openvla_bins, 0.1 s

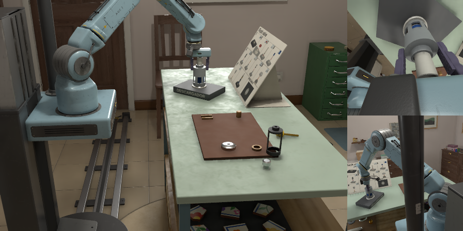R 90 -220 1779, 1 92 39, 100 0 -1, 57. Base. Camera 612, -1 -92 -39

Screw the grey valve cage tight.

130 126 132 128 166 144 174 128 128 128
